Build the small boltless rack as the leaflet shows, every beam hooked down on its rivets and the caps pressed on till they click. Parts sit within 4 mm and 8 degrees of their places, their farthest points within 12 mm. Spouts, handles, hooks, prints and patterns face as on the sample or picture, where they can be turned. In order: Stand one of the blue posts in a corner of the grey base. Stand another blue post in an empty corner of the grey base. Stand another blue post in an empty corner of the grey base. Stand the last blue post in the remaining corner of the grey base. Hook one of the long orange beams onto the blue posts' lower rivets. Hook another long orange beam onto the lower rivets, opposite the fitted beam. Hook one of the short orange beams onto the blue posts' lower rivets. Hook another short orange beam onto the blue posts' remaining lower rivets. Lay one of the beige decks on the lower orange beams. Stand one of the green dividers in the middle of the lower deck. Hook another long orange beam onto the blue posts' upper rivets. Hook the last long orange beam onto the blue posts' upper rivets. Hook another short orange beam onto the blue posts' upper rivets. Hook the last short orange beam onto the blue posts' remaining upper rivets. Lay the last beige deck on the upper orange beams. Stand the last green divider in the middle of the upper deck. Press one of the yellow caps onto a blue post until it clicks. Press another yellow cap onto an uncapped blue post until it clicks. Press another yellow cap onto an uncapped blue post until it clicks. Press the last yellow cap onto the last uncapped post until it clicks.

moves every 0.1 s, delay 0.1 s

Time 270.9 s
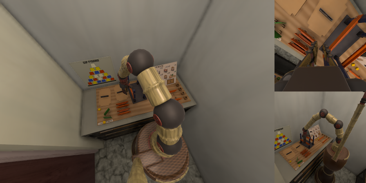C558 R468715382500600500546500589020e504564325

R492511479499482500500
R492511479500481500500
R492512478500481501500
R492513478500481501500
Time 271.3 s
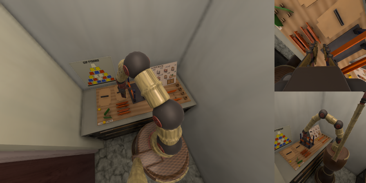C558 R465720375500600500524500597020e501565323

R492515479500481500500
R491517479500481500500
R491521479499482500500
R492524479500482500500
